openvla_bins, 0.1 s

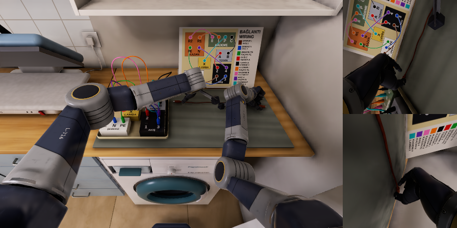R 426 -42 746, 77 54 33, 24 -73 65, 12, tips 15 28 124, 15 66 125, 6 44 74, -10 40 66, -22 39 60. L 67 -72 723, -33 48 81, -46 66 -59, 12, tips 15 -28 125, 15 -66 126, 6 -44 74, -10 -40 66, -21 -40 59. Base. Head 0 48. Camera 1449, 0 -67 -75

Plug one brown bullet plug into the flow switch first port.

128 128 128 128 128 128 21 128 131 128 129 125 128 128 128 128 128 128 128 128 128 128 128 128 128 128 128 128 32 128 128 128 128 128 128 128 128 128 128 128 128 128 128 128 128 128 128 128 128
